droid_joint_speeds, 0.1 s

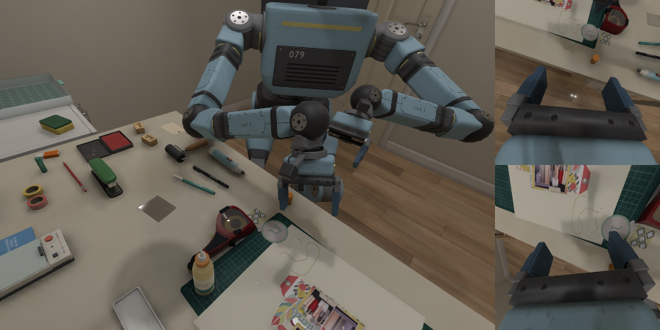R joints 59 16 -48 85 39 -92 -113, 734 -99 118, 43 11 -89, -31 -91 -26, 94. L joints 64 28 -74 118 31 -69 -127, 564 1 136, 65 -45 -61, -57 -82 0, 94. Torso joints 150. Camera 1094 -244 493, -79 2 -61, -2 100 6

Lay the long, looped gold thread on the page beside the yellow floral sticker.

[0.00, 0.00, 0.00, 0.00, 0.00, 0.00, 0.00, 0.00, 0.00, 0.00, 0.00, 0.00, 0.00, 0.00, 0.00, 0.00, 0.000]
